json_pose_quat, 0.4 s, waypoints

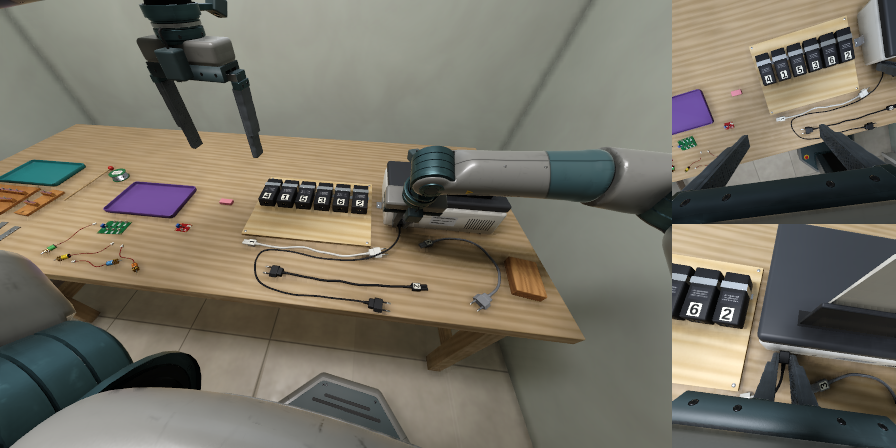R 595 -45 45, 37 5 -93, 13 -99 0, 18. L 477 341 292, 0 0 -100, 0 -100 0, 128. Camera 132 22 516, 65 17 -74, 25 -97 0
{"right": {"position": [0.595, -0.045, 0.045], "rotation": [0.013, -0.979, -0.065, -0.192], "gripper": 0.018}, "left": {"position": [0.477, 0.341, 0.292], "rotation": [0.001, 1.000, 0.000, -0.001], "gripper": 0.128}}

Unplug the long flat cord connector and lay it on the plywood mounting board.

{"right": {"position": [0.560, -0.051, 0.046], "rotation": [0.012, -0.979, -0.065, -0.191], "gripper": 0.000}, "left": {"position": [0.477, 0.340, 0.292], "rotation": [0.000, 1.000, 0.000, -0.001]}}
